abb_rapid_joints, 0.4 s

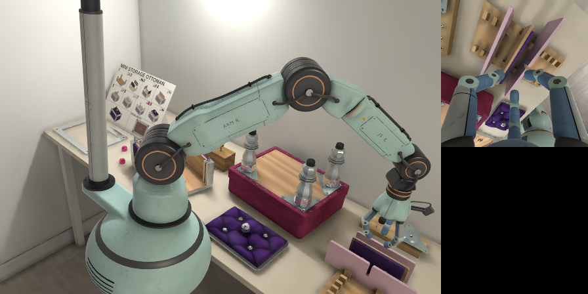R joints 49 49 76 4 53 130, 397 -462 177, -1 0 -100, -100 1 1, 40, tips 0 -28 147, 24 14 147, -24 14 147. Torso joints 321. Base. Camera -518 -605 903, 66 55 -51, 66 -75 6
MoveAbsJ [49.0,49.4,75.8,3.5,52.7,129.7], vmax, fine, tool0;
g_MoveTo 40.3;
Set_thumb [0.0,-28.4,146.9];
Set_index [24.1,14.0,146.8];
Set_middle [-24.4,14.1,146.8];
Set_torso [321.3];
Set_base [0.0,0.0,0.0];

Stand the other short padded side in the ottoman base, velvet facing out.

MoveAbsJ [49.5,53.7,69.8,3.7,54.0,130.5], vmax, fine, tool0;
g_MoveTo 40.5;
Set_thumb [0.0,-28.4,147.2];
Set_index [24.0,14.0,146.9];
Set_middle [-24.7,14.5,146.9];
Set_base [-0.1,0.1,0.0];
